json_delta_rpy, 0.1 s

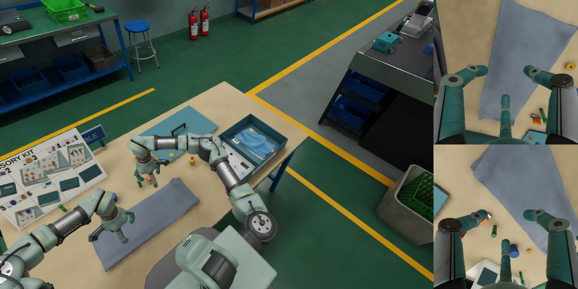R 563 -119 137, -8 0 -100, -31 95 3, 72, tips 0 -44 147, 38 22 146, -38 22 147. L 447 98 119, -9 -1 -100, 71 70 -7, 71, tips 0 44 147, 38 -22 146, -38 -22 147. Base. Camera -11 76 1062, 43 -47 -77, -69 -72 5

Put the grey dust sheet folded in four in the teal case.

{"right": {"position": {"x": 0.4, "y": 4.8, "z": -3.7}, "rotation": {"roll": 0.1, "pitch": -0.3, "yaw": 3.6}, "grip": 0.51}, "left": {"position": {"x": -3.4, "y": -5.5, "z": -2.5}, "rotation": {"roll": 0.0, "pitch": 0.0, "yaw": 0.7}}}
